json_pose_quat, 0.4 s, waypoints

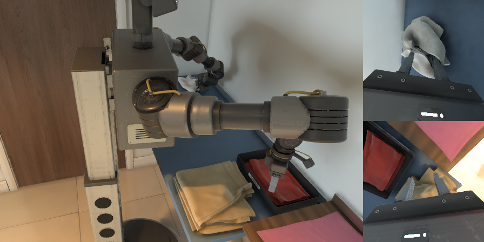R 465 -250 192, 0 0 -100, -52 -85 0, 50. L 448 765 41, -15 79 -60, 11 -59 -80, 47. Base. Camera -16 -912 924, 18 81 -56, 98 -18 5
{"right": {"position": [0.465, -0.250, 0.192], "rotation": [0.002, 0.962, -0.273, 0.001], "gripper": 0.050}, "left": {"position": [0.448, 0.765, 0.041], "rotation": [0.447, -0.890, -0.081, 0.042], "gripper": 0.047}, "base": [0.000, 0.000, 0.000]}

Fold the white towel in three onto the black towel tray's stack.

{"left": {"position": [0.447, 0.770, 0.044], "rotation": [0.461, -0.883, -0.082, 0.042]}}
